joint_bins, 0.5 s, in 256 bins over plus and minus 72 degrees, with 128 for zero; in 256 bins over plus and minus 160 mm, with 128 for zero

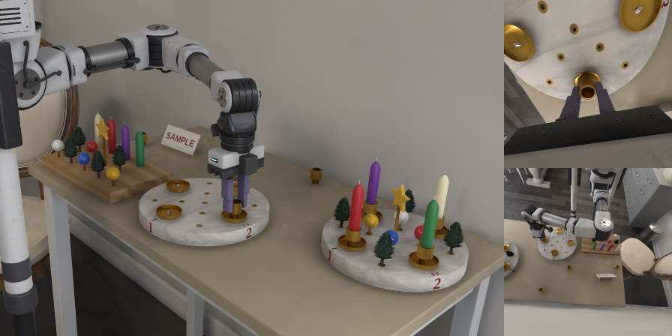R joints 2 95 94 115 87 84 164, 469 -387 65, 0 -1 -100, 98 -18 0, 28. Torso joints 610. Base. Camera -397 -1040 575, 76 54 -37, 59 -80 5

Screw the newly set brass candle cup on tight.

128 128 128 128 128 128 128 100 128 128 128 128
